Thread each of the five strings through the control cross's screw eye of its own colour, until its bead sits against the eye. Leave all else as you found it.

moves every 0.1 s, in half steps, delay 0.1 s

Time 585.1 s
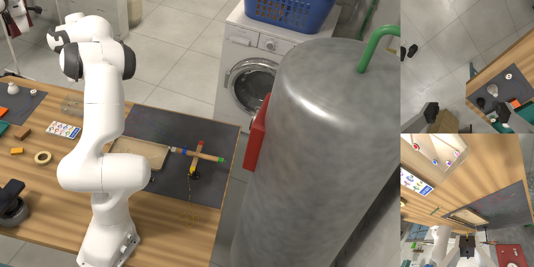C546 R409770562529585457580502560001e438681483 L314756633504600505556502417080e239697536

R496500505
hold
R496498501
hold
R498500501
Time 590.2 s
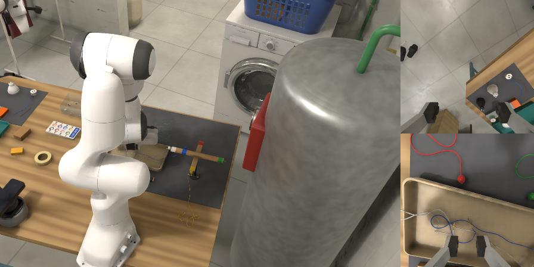C546 R453803507500600507600500505025e455655455 L314756633504600505556502417080e239697536

R501486512500502500500
R501472524503502500500
R502466536504502499495
R504474555509504498500
R506486574514508499495
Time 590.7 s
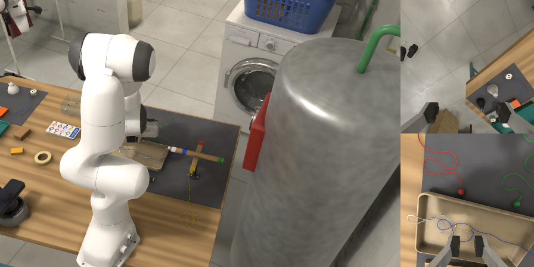C546 R453796516501599511600499503020e455653452 L314756633504600505556502417080e239697536

R504500588517510499500 L500500500
R506510596522512499500
R506518604524512499500
R507518608526512498500
R508518602524512499500
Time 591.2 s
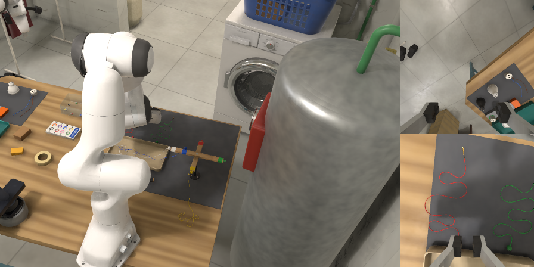C546 R454799543504595530600499491015e451663467 L314756633504600505556502417080e239697536

R505514589522510499497
R506510564517508499500
R504506538512504499497 L500500500
R502504516
hold
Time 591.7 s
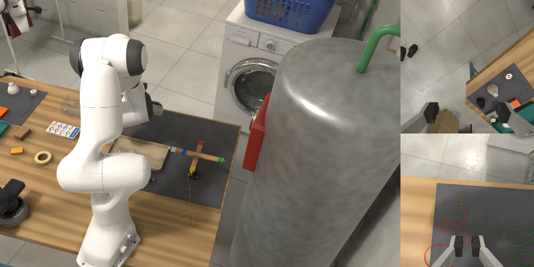C546 R455802558506591540599500485012e447671476 L314756633504600505556502417080e239697536

hold
R500500500
hold
hold
R499504506496502501500
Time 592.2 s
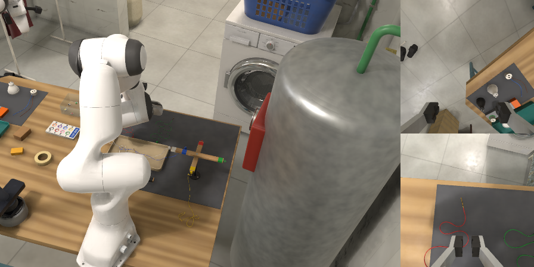C546 R455802558506591541599500485012e446671476 L314756633504600505556502417080e239697536

R500510513487504503500
R501516522478506504500e532506506
R503520528472508506500e533514510
R498520524475506507500
R499516516482504503500
